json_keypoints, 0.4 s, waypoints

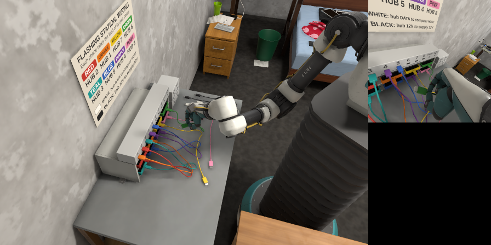R 432 -425 966, 33 -12 -93, -35 -94 0, 0, tips 16 37 107, 19 51 108, 7 43 69, -10 41 62, -21 40 56. Base. Camera 863 90 1768, -40 -51 -76, -78 62 0
{"arm": {"points": [391.9, -409.6, 1078.1, 435.6, -415.1, 966.0, 428.5, -433.9, 966.0], "thumb": [16.4, 36.8, 106.7], "index": [19.4, 51.0, 108.2], "middle": [6.6, 43.4, 69.5], "ring": [-10.0, 41.1, 62.1], "little": [-21.2, 39.6, 56.1]}, "base": [0.0, 0.0, 0.000]}

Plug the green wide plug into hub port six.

{"arm": {"points": [416.1, -430.2, 1066.7, 452.1, -448.4, 953.3, 438.8, -463.3, 953.2], "thumb": [18.0, 42.4, 104.1], "index": [20.3, 45.8, 104.9], "middle": [6.6, 43.5, 69.5], "ring": [-10.0, 41.1, 61.3], "little": [-21.2, 39.7, 55.7]}, "base": [0.0, -0.1, 0.000]}
